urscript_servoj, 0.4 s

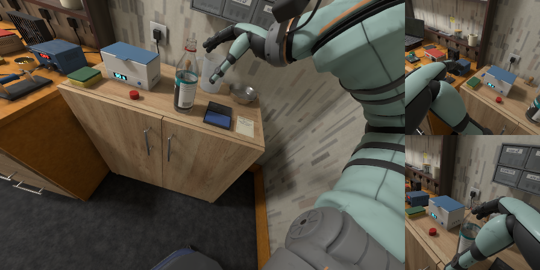R joints 22 104 43 134 105 -82 120, 490 -246 253, 43 48 -77, 88 -40 24, 81, tips 13 -10 103, 20 89 104, 5 90 105. L joints 126 81 -45 112 124 -90 129, 505 105 371, 13 -76 -63, -98 -20 4, 81, tips 13 31 89, 18 -110 90, 3 -111 91. Torso joints 80. Camera 260 -51 361, 46 -48 -74, -52 -82 21
servoj([0.3876, 1.8164, 0.7501, 2.3355, 1.8296, -1.4360, 2.0939]) # right
rq_move(0) # right
set_thumb([0.013, -0.010, 0.103]) # right
set_index([0.020, 0.089, 0.104]) # right
set_middle([0.005, 0.090, 0.105]) # right
servoj([2.1970, 1.4178, -0.7932, 1.9602, 2.1572, -1.5739, 2.2486]) # left
rq_move(0) # left
set_thumb([0.013, 0.031, 0.089]) # left
set_index([0.018, -0.110, 0.090]) # left
set_middle([0.003, -0.111, 0.091]) # left
set_torso([0.080])

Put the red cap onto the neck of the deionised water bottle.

servoj([0.4346, 1.8783, 0.6852, 2.3537, 1.7756, -1.4560, 2.1690]) # right
servoj([2.1948, 1.4175, -0.7930, 1.9603, 2.1558, -1.5715, 2.2473]) # left
set_thumb([0.012, 0.031, 0.090]) # left
